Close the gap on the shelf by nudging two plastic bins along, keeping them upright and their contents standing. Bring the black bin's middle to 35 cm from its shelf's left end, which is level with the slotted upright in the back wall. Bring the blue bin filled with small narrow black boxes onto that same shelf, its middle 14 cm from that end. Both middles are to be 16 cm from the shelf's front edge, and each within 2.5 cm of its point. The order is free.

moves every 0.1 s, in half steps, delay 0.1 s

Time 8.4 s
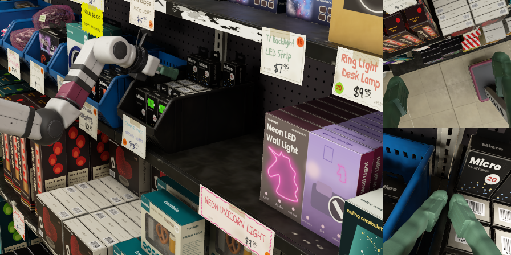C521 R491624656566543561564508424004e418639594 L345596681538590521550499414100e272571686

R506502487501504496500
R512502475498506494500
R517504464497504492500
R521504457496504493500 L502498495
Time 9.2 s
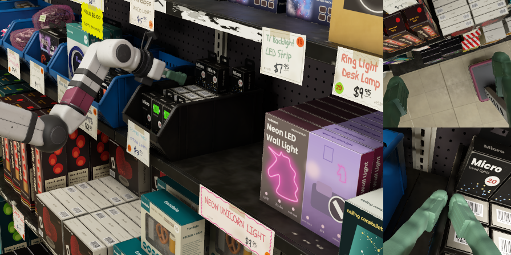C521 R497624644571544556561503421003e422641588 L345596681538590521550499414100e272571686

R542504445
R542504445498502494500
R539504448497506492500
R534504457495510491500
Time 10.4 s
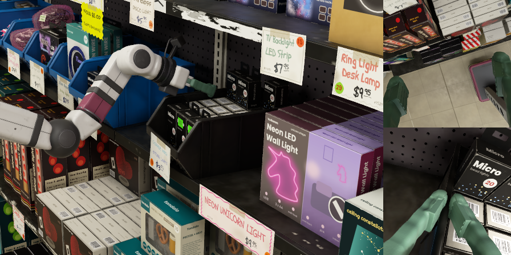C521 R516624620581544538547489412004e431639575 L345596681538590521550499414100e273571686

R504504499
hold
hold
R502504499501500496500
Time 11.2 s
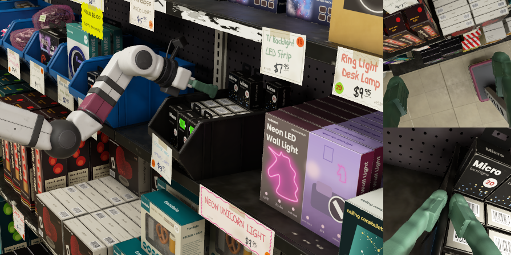C521 R516624618580544540548491413004e431638573 L344596681538590521551499414100e272572686

R513504487508494499500
R511504490508492499500
R510504492508492499500
R513504494509492501500
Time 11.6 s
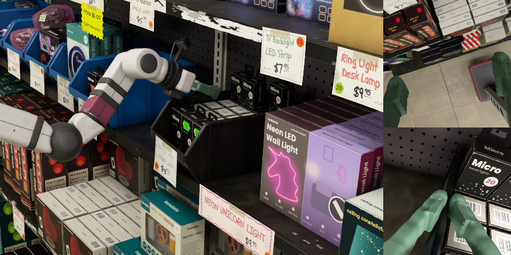C521 R517624616578544545552497414003e433638569 L344596681538590521550499414100e272571686

R514504493509492501500
R514504491506492500500
R515504488506492500500
R514504491
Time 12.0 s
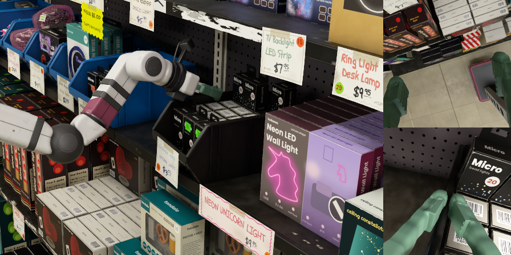C521 R519624614575544550554502416003e435638564 L344596681538590521550499414100e272571686

R512506492
hold
R507504502
hold
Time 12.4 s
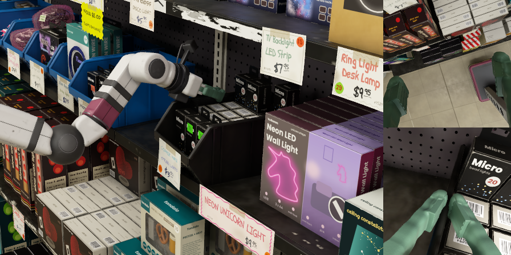C521 R520624612574543551555504417003e435637562 L344596681538590521550499414100e272571686

hold
R504504501500500500500
hold
hold
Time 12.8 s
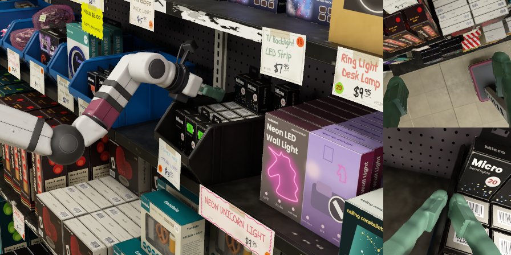C521 R520624612574543551555504417003e435637562 L344596681538590521550499414100e272571686

hold
R503502501
hold
hold
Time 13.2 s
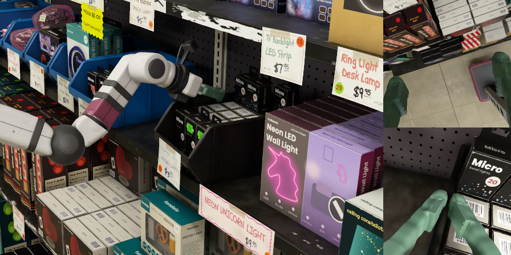C521 R520624612574543551555504417003e435637562 L345596681538590521550499414100e272571686

hold
hold
hold
hold
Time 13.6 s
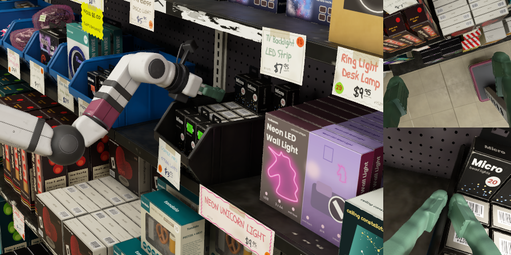C521 R520624612574543551555504417003e435637562 L345596681538590521550499414100e272571686

hold
hold
R503502501500500500510
R503502501500500500509
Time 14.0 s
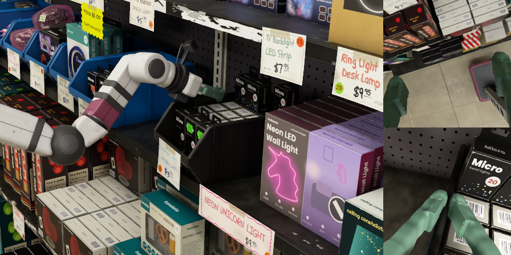C521 R520624612574543551555504417003e435637562 L345596681538590521550499414100e272571686

hold
hold
hold
R502500499
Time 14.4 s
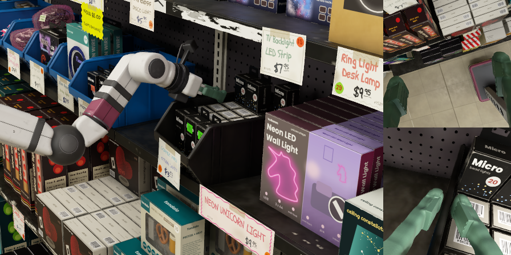C521 R520624612574544551555504417015e435637562 L345596681538590521550499414100e272571686

R500502500501500497500
R500504500501498491500
R498506501501498489500
R500510500500500494485
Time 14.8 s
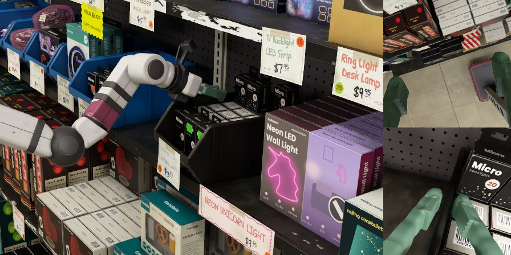C521 R520623612575541552556502417015e435638562 L345596681538590521550499414100e272571686

hold
hold
hold
hold
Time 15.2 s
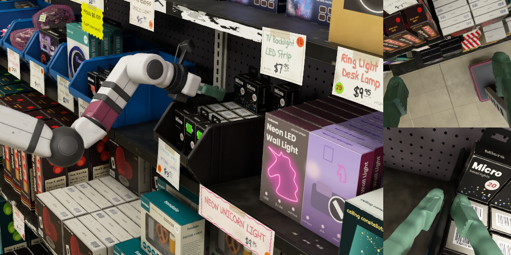C521 R519623612575541551556501417008e435638562 L345596681538590521550499414100e272571686

hold
hold
hold
hold
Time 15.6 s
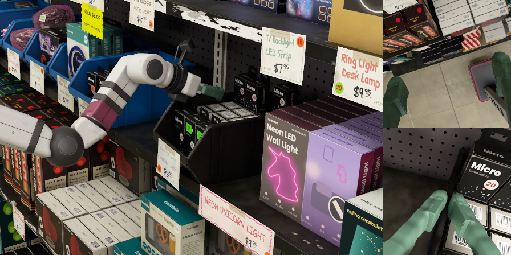C521 R519623612575541551556501417004e435638562 L345596681538590521550499414100e272571686

R499510504
R496510512
R493510522
R488510527
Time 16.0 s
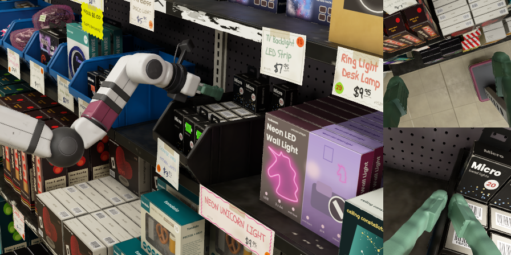C521 R519623613575541551556501417003e435638562 L345596680538590521550499414100e273571686

R489510529
R491510530
R497510522
R500510517
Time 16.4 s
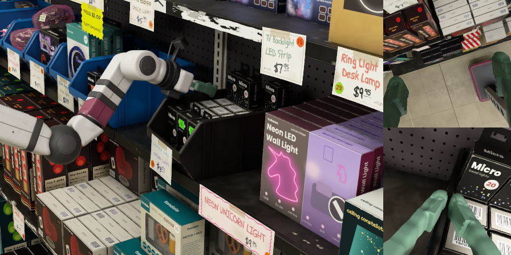C521 R515623619576541551555501417003e433639567 L344596681538590521550499414100e272572686

R501510510
hold
hold
R502502506500500500500
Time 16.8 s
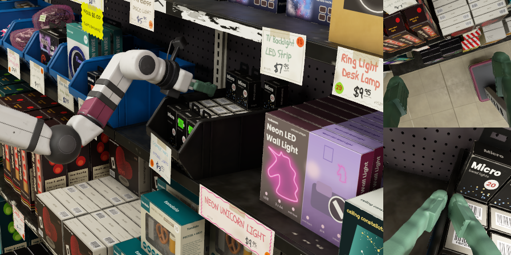C521 R515623620576541551555501417003e432639569 L345596680538590521550499414100e272571686

hold
hold
hold
hold
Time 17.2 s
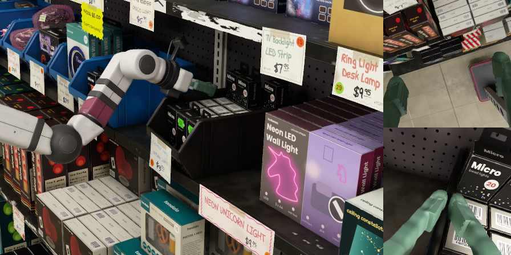C521 R515623620576541550555501416003e432639569 L345596681538590521550499414100e273572686

R501500502500500500500
hold
hold
hold
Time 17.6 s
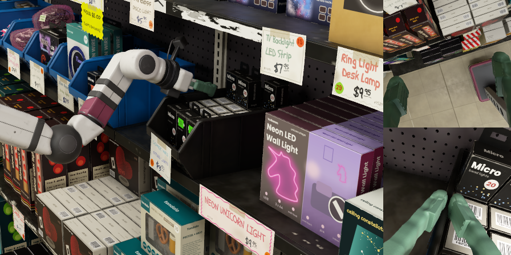C521 R515623620576541550555501416003e432639569 L345596681538590521551499414100e272571686

R501500502500500500510
R501500502500500500509
hold
hold
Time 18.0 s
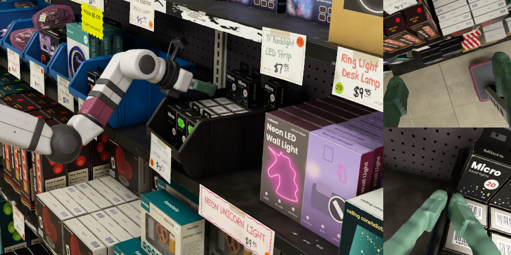C521 R515623620576541550555501416004e432639569 L345596681538590521550499414100e272571686

hold
hold
hold
hold
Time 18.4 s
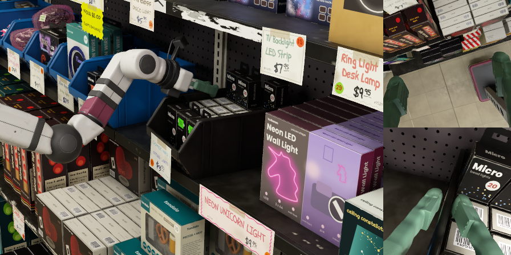C521 R515623621576541550555501416015e432639569 L345596681538590521551499414100e272571686

hold
hold
R499500498503498497500
hold
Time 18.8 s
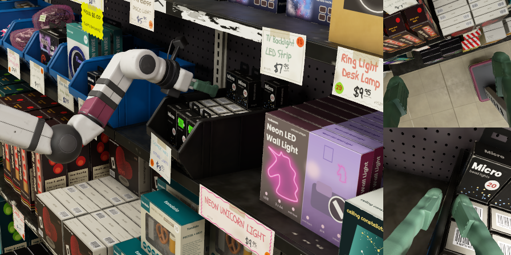C521 R515623620576541550555501416015e432639569 L345596681538590521550499414100e272571686

R501502497501498497500
hold
R501504497
R499504498500500500500
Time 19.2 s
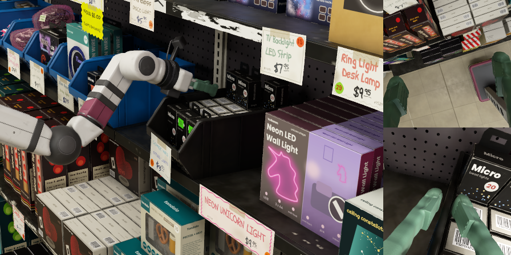C521 R515623620576539552556501417015e432640568 L345596681538590521550499414100e272571686

R492506494495498504500
R480508490493496509500
R471508484493496509500
R469506483494496508500
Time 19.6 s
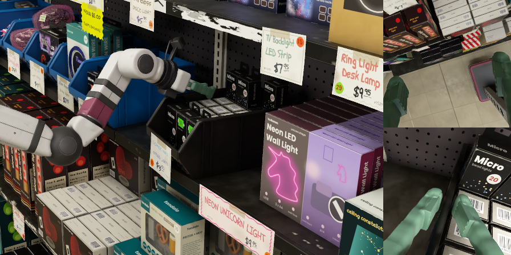C521 R512624619573545551557501418015e432640568 L345596681538590521550499414100e272571686

R482504489496498506500
R495502498
hold
hold
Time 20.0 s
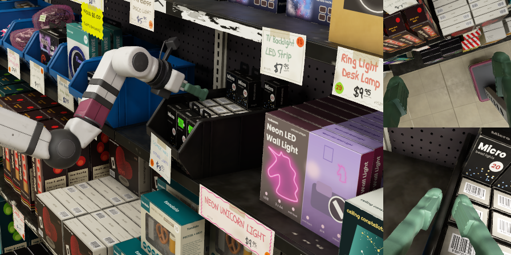C521 R509625617571549551558500419015e432641566 L345596681538590521550499414100e273571686

R500500500
R499498498500500500485
hold
hold
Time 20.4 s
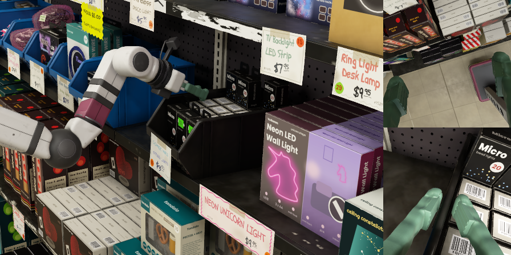C521 R509625617571549551558500419015e432641566 L345596681538590521550499414100e272571686

hold
hold
hold
R500500500
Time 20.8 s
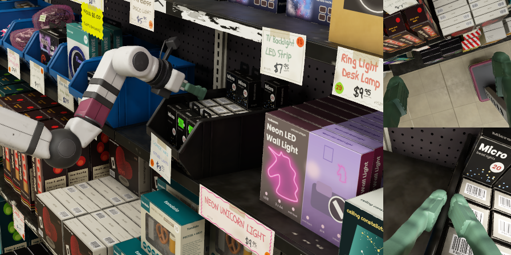C521 R509625617571549551558500419005e433641566 L345596681538590521550499414100e272571686

hold
hold
R503500497
R507500491
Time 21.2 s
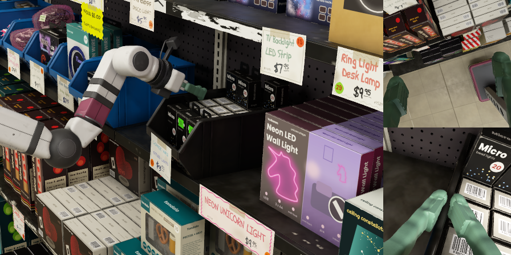C521 R509625617571549551558501418004e433641566 L345596681538590521550499414100e272571686

R513500483
R517500477499498498500
R521498474
R521498476499498496500
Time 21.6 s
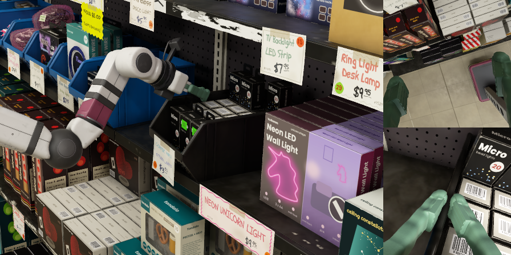C521 R511625613571549551558501419004e434640563 L345596681538590521550499414100e272571686

R516498480
R511498488
hold
R502498499
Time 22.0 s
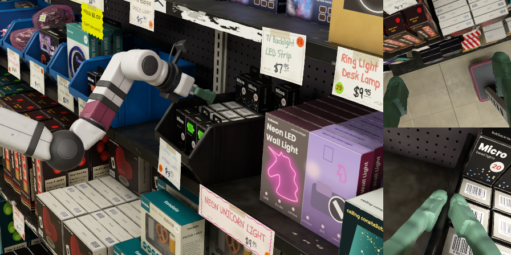C521 R514625609571549551558501419004e435639559 L345596681538590521550499414100e272571686

hold
hold
R500498500499498496512
hold
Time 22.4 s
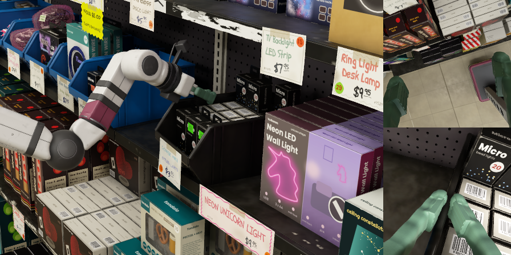C521 R514625609571549551558501419004e435639558 L345596681538590521550499414100e272571686

hold
hold
hold
hold
